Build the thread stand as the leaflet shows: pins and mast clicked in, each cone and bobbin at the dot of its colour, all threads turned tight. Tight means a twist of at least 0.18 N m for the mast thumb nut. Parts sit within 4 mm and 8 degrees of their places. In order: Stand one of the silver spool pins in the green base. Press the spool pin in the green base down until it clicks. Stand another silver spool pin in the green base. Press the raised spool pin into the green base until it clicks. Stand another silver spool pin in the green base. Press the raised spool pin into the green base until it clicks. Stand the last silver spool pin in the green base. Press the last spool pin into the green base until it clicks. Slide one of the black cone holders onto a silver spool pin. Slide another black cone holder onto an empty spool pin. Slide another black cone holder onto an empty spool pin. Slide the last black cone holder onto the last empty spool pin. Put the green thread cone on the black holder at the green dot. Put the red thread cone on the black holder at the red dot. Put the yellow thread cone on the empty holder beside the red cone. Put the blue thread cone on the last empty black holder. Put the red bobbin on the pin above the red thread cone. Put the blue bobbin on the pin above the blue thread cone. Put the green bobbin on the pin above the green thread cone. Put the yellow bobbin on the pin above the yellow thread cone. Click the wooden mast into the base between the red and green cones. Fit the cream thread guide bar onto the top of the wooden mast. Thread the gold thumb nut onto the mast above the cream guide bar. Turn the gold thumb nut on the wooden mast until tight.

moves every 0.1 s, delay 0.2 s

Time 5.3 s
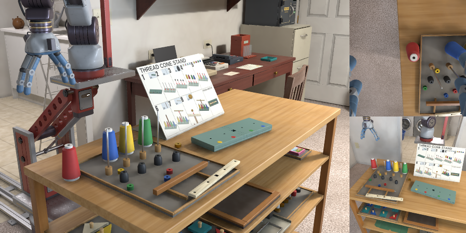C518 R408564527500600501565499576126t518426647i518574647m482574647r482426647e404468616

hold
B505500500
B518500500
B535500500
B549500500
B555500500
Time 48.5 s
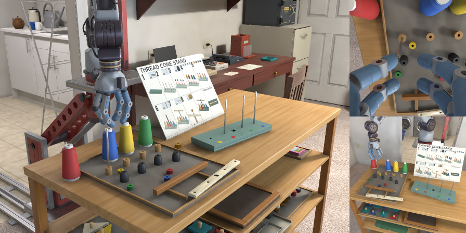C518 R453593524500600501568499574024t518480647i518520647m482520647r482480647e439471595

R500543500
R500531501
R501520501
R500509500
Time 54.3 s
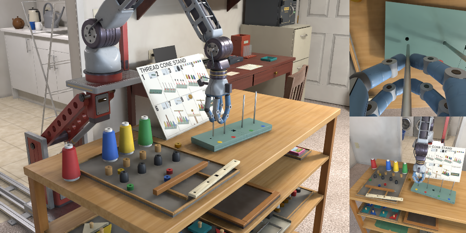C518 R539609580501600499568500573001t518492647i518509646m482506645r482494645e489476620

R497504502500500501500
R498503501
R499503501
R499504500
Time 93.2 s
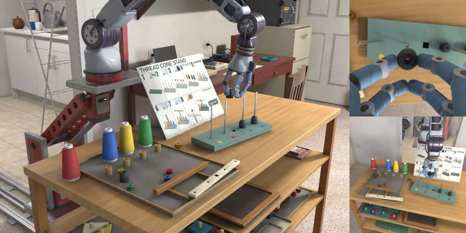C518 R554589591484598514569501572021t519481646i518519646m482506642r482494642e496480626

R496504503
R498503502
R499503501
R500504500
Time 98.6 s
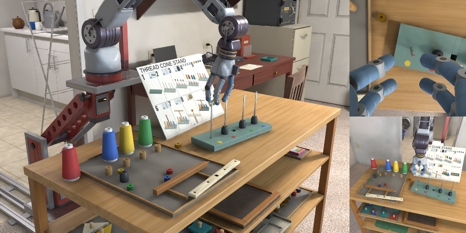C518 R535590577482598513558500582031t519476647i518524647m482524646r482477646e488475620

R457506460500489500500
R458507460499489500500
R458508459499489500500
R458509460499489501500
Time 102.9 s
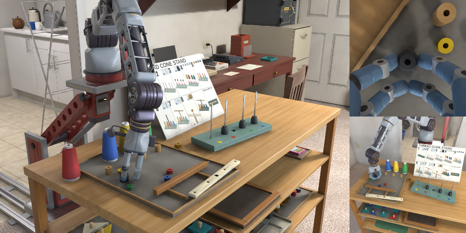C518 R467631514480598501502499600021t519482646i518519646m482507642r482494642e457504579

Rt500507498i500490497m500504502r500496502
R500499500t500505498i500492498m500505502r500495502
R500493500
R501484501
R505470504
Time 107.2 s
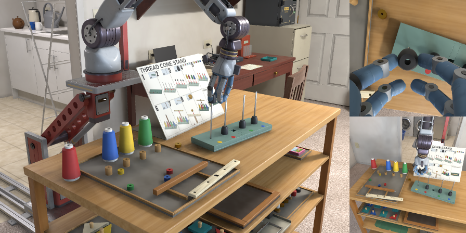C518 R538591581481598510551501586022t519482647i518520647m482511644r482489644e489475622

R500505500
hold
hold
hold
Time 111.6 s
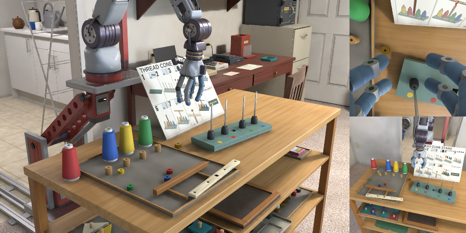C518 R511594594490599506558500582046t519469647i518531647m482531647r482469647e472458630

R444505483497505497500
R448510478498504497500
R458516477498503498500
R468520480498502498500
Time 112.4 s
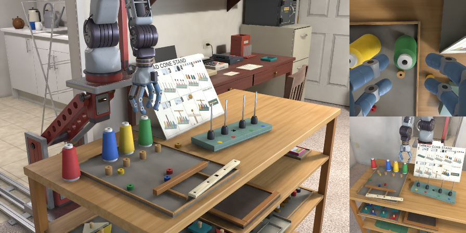C518 R474600584500600501565499576046t519469647i518531647m482531647r482469647e453453622

R500500500
hold
hold
R500503500
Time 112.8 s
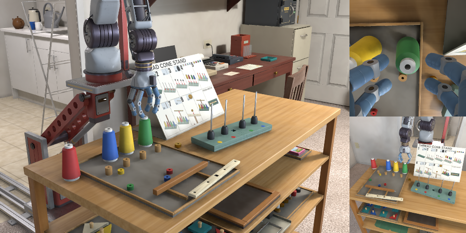C518 R474603584499600501566500575046t519469647i518531647m482531647r482469647e453455620

R500506500
R500512500
R500516500
R500519500
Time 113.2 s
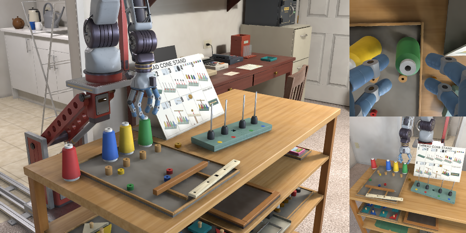C518 R474604584499600500566500575046t519469647i518531647m482531647r482469647e454455619

R500517500
R500514500
R500510500
hold
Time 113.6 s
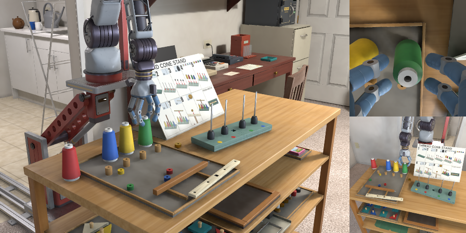C518 R474611584499600500566500575046t519469647i518531647m482531647r482469647e457460614

hold
hold
Rt500504500i500496500m500496500r500504500
Rt500508500i500492500m500493500r500507500
Rt500510500i500489500m500490500r500510500
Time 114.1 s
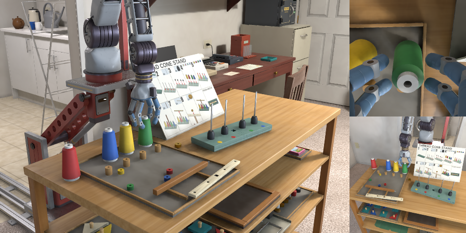C518 R473613584499600500566500575046t519469647i518531647m482531647r482469647e458461613

Rt500506500i500494500m500489500r500511500
Rt500506500i500494500m500495500r500505500
Rt500502499i500498499
Rt500507498i500489497m500491497r500508497
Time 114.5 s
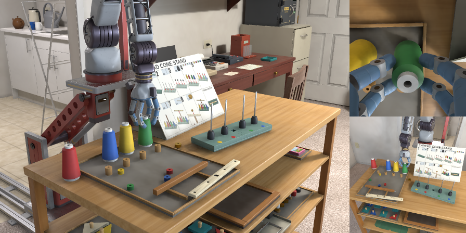C518 R473613584499600500566500575027t519479647i518521647m482521647r482479647e458461613

Rt500512495i500482493m500483493r500516493
Rt500513495i500482493m500483493r500517493
Rm500485494r500515494
Rm500485494r500515494
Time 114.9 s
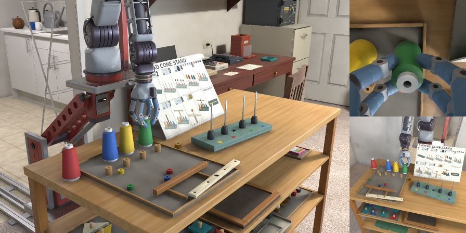C518 R473613584499600500566500575021t519481646i518518646m482517646r482482646e458461612

Ri500483493r500516494
Ri500482493m500484494
R500499500t499513495m500483493r500517493
R500493500i500481492
R501484500m500482493r500518493
R506470502t500514495i500480492
R514459504
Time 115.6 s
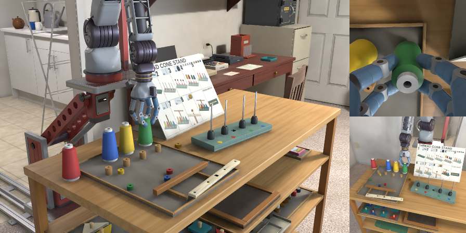C518 R473611584499600500566500575020t519482646i518518646m482517646r482483645e457461613

R525454508t500516493i500478490m500479491r500521491
R534456510i500477490
R541461514
R545466514
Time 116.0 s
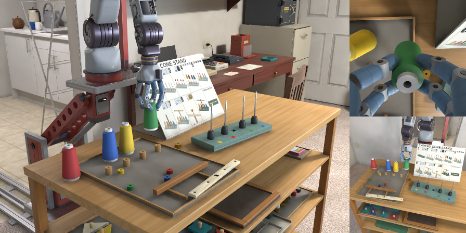C518 R481595586499600500566500575020t519482646i518518646m482517646r482483645e454452625

R548470516
R550473516
R552476517
R553479517
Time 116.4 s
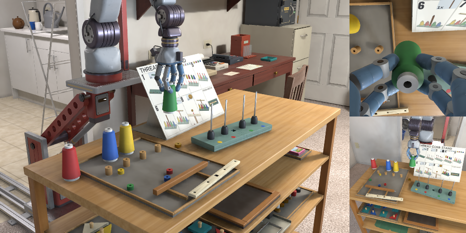C518 R499582591499600500566501575019t519482646i518518646m482517646r482483645e456448636

R554481517
R554482517
R554484518
R554486518
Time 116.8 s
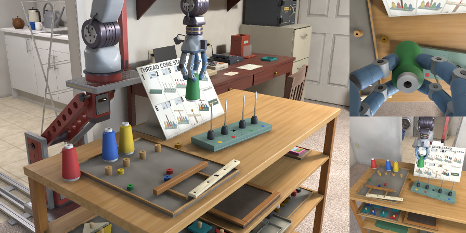C518 R520573598499600500566501575019t519482646i518518646m482517646r482483645e463449641

R555488518
R556490518
R556493518
R554496517
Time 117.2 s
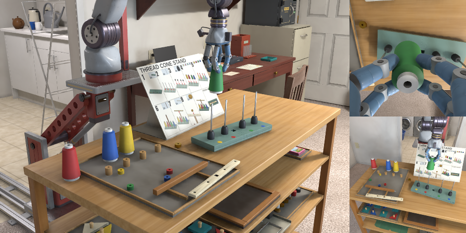C518 R543568604498600500566501575019t519482646i518518646m482517646r482483645e473453643

R548502515
R540506513
R525510509
R512510504
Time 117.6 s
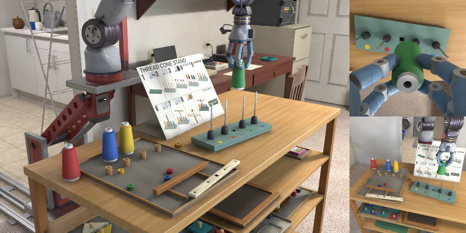C518 R563567611498600500566501576019t519482646i518518646m482517646r482483645e486460644

R503507501
hold
hold
hold
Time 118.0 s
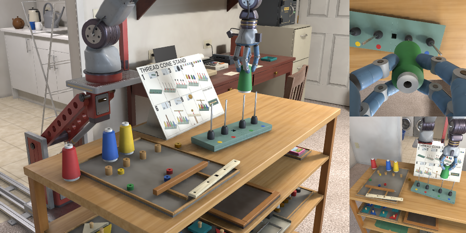C518 R568571612499600500566501576019t519482646i518518646m482517646r482483645e491465644

hold
R500506500
R501515499
R501529500i501476489r501521491
R500539500501500500500
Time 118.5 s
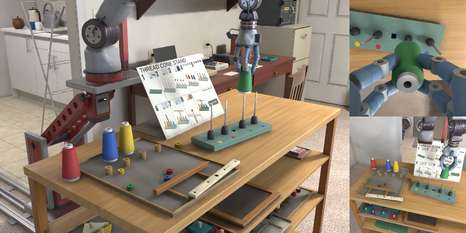C518 R568572612499600500566500576019t519482646i518518646m482517646r482483645e491465644

R499546501
R499547501
R500544501
R500541501
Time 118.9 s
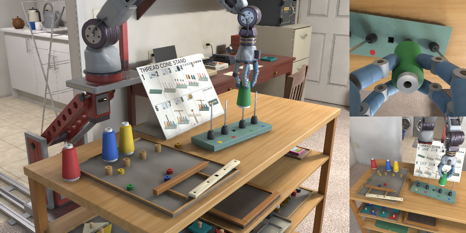C518 R568588612499600501566500576019t519482646i518518646m482517646r482483645e496471642

R500534501
R500527501
R500518500
R500512500
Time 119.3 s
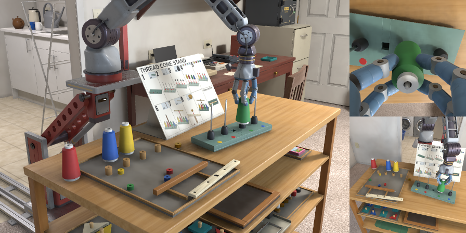C518 R568604613499600501566500576019t519482646i518518646m482517646r482483645e502478640

Rt499516494i501476490m501479491r501521492
Ri501476490m501479491r501521492
Ri501476489m501479490r501520491
Rt499516493i501476489m501479490r501520491
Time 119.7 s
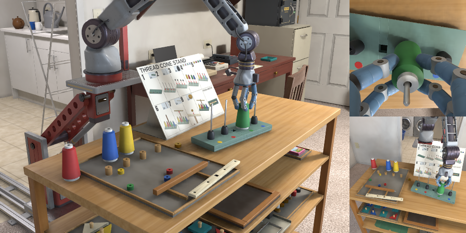C518 R568608613499600501566500575019t519482646i518518646m482517646r482483645e504481639

Ri501476489m501479491r501520491
R500500500t499508497i501488495m501489496r501511496
Rt501500500i500499500m500500501r500500501
Rt500499500i500501500m500501500r500499500
hold
Rt500499499i500500499m500500499r500500499
Rt500499500i500501500m500501500r500499500
Rt500495500i500505500m500504500r500495500
Rt499491500i500509500m500510500r500489500
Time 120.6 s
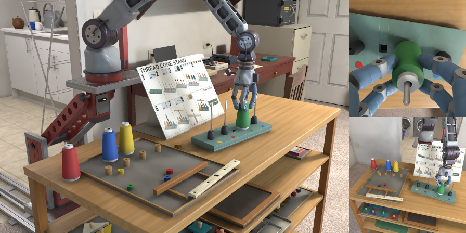C518 R568608613499600501566500576024t519480646i518520646m482519646r482481646e504481639

Rt499492500i500510500m500511500r500489500
Ri500506500m500507500r500493500
Ri500502500
hold
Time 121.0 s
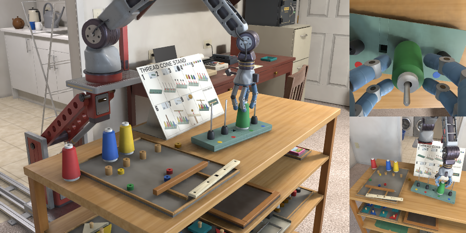C518 R568608613499600501566500575042t518471646i518529646m482529646r482471646e504481639

R500496500
R500490500
R500477500t500498500i500501500
R500464500
R498458499
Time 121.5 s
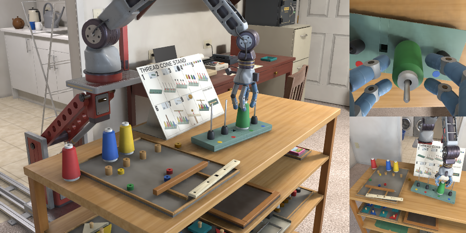C518 R568606613499600501566500575043t518471646i518530646m482530646r482470646e504480639

R495461497
R485468490
R471473481
R459479473
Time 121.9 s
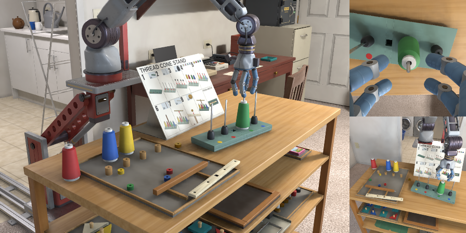C518 R567592612499600501566500576046t518469646i518531646m482530646r482470646e498472641

R453484470
R450489469
R449492468
R449494468
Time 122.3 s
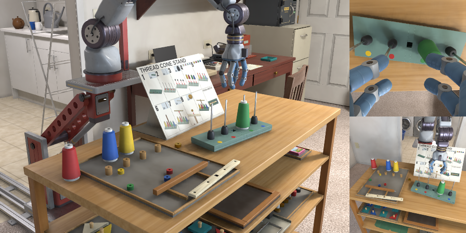C518 R553582603499600501566499576046t518469646i518531646m482530646r482470646e486463639

R450496468
R450496467
R450498467
R449499468
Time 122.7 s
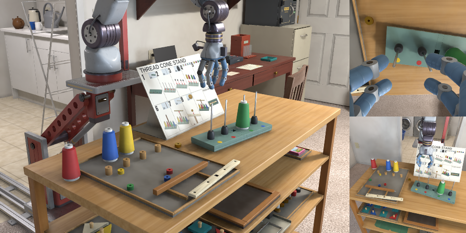C518 R532580591500600502566499576046t518469646i518531646m482530646r482470646e474457634

R449500468499500501500
R449500468
R450501468
R449502468
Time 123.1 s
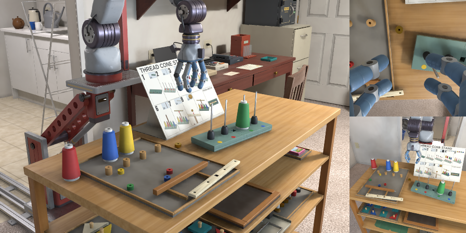C518 R512579578500600501566499576046t518469646i518531646m482530646r482470646e464454630

R450503467
R449504467
R450505468
R449505468
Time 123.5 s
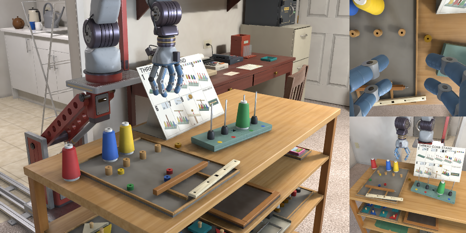C518 R491580566500600501566500576046t518469646i518531646m482530646r482470646e454453624

R450506468
R450507468
R450508468
R450509468
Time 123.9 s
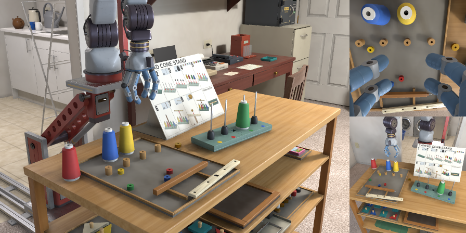C518 R471582553500600501566499576046t518469646i518531646m482530646r482470646e446454617

R450511468499501500500
R451513469
R450515469
R452517469
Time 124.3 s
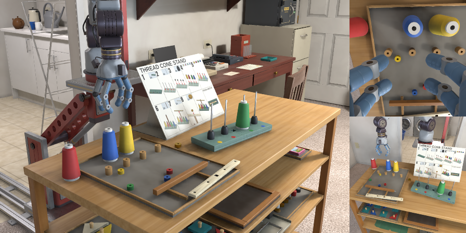C518 R450586541500600501566499575046t518469646i518531646m482530646r482470646e437458609

R453521470
R459525473
R466529478
R478526486
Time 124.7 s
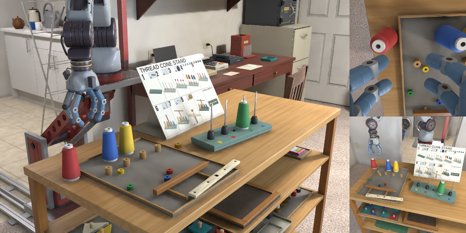C518 R431592529500600501566499575046t518469646i518531646m482530646r482470646e427466599

R489521493
R497513498
hold
R500501500
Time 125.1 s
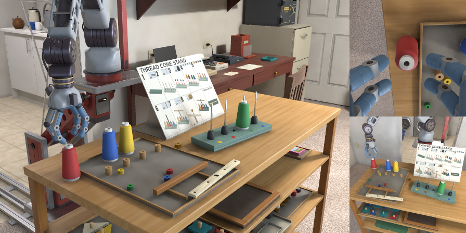C518 R421602523500600501566499575046t518469646i518531646m482530646r482470646e422474591

hold
hold
R500503500
R500506500
R500512500
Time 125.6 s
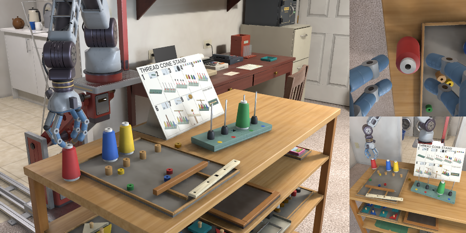C518 R420604523500600500566500575046t518469646i518531646m482530646r482470646e422475590

R500516500
R500519500
R500517500
R500514500
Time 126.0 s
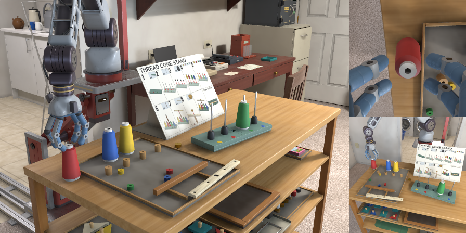C518 R420609523500600500566500575046t518469646i518531646m482530646r482470646e422477588

R500510500
R500505500
hold
hold
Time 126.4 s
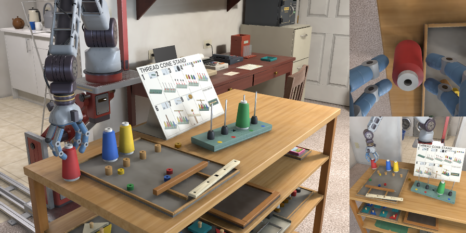C518 R420614523500600500566500575046t518469646i518531646m482530646r482470646e422481586

Rt500501500i500499500m500499500
Rt500504500i500495500m500496500r500504500
Rt500508500i500492500m500492500r500508500
Rt500510500i500490500m500490500r500510500
Rm500493500
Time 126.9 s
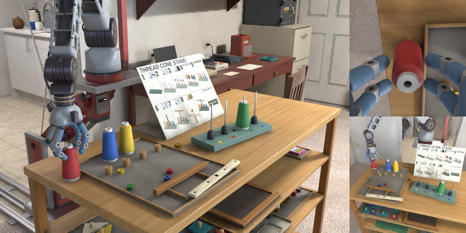C518 R420615523500600500566500575041t518471646i518528646m482528646r482471646e422481585

Rt500504499i500493498m500494499r500506499
Rt500509497i500485495m500486496r500513496
Rt500508497i500487495m500488496
Rt500509497i500486496m500488496r500513496
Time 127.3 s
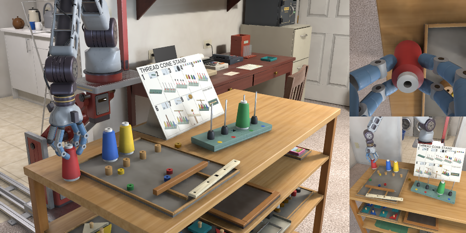C518 R420615523500600500566500575025t518479646i518520646m482519646r482480646e422481586

Rt500509497i500486495r500514495
hold
Ri500485495
Rm500489496
hold
R500496500
R500489500
R503477502
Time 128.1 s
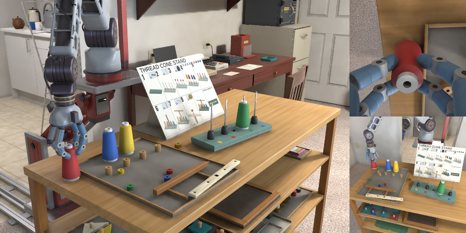C518 R420615523500600500566500575022t519481645i518519646m482517645r482482645e422481585

R509463505
R518455510t500510496i500484494m500487495r500515494
R528455516t500511496i500482493m500485494r500517493
R536459521t500513495i500480492m500483493r500519492
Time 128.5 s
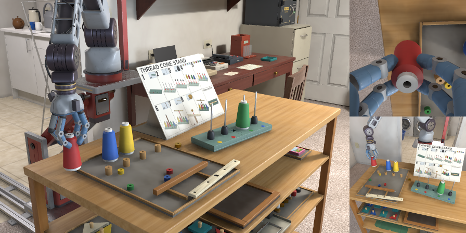C518 R423604524500600500566500575022t519481645i518519646m482517645r482482645e423476590

R541464525t500514495i500478491m500482492r500520492
R543468527
R545472528
R547475528t499513495
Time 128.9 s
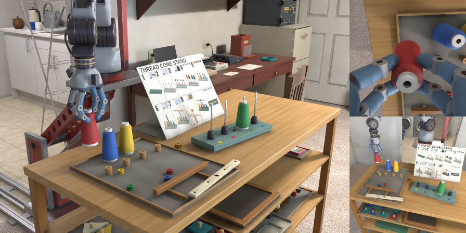C518 R437588532500600500566500575021t519482645i518519646m482516645r482482645e430463601

R548478528
R548480529
R549481529
R549482530
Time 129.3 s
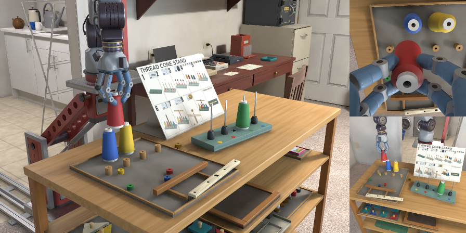C518 R456578543499600500566501575021t519482645i518519646m482516645r482483645e438456613

R550484529
R550485530
R550487530
R550488531
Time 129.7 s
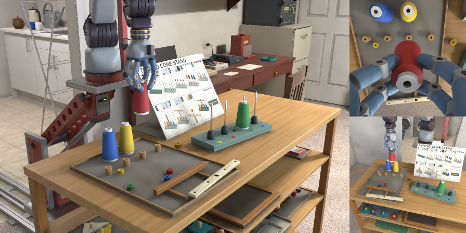C518 R476572555499600500566501575021t519482645i518519646m482516645r482483645e445451622

R551489530
R551490530
R550491530
R551493530
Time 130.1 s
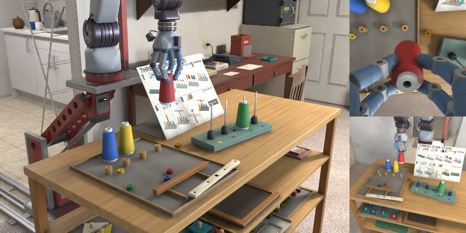C518 R497567567499600500566501575021t519482645i518519646m482516645r482483645e452449629

R551494531
R552495531
R551497531
R551500531
